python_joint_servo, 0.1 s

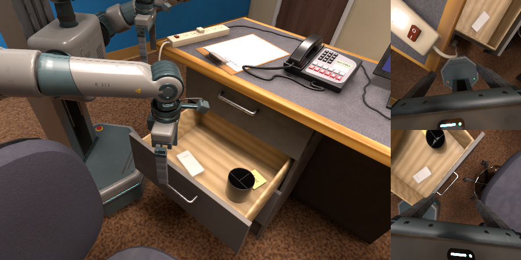R joints -24 129 23 96 124 -81 19, 540 -480 351, 0 0 -100, 0 -100 0, 128. L joints 113 15 -68 119 123 -102 112, 362 7 405, 0 0 -100, 0 -100 0, 128. Torso joints 428. Camera 646 -923 908, -6 72 -69, 99 12 5
right.servo_j([-0.421, 2.249, 0.405, 1.678, 2.172, -1.412, 0.340])
right.gripper.move(0.128)
left.servo_j([1.973, 0.262, -1.190, 2.076, 2.154, -1.772, 1.950])
left.gripper.move(0.128)
torso.move(0.428)

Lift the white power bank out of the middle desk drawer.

right.servo_j([-0.423, 2.250, 0.406, 1.677, 2.173, -1.412, 0.339])
right.gripper.move(0.094)
left.servo_j([1.972, 0.263, -1.190, 2.074, 2.155, -1.773, 1.948])
